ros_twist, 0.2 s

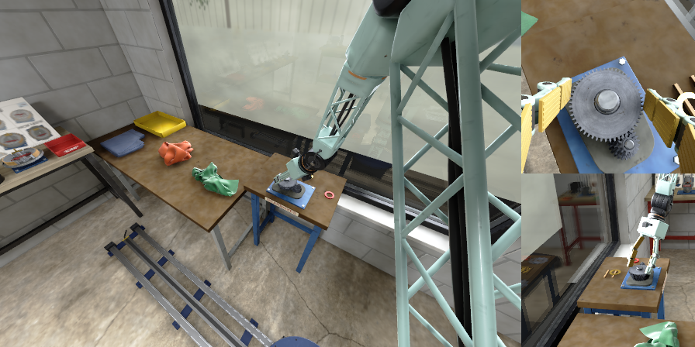R 687 489 923, 30 45 -84, 84 -55 0, 111. Camera 50 254 1595, 61 39 -69, 54 -84 0

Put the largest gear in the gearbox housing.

twist: {linear: {x: 0.000, y: 0.000, z: 0.000}, angular: {x: 0.00, y: 0.00, z: 0.00}}
gripper: {position: 0.099}
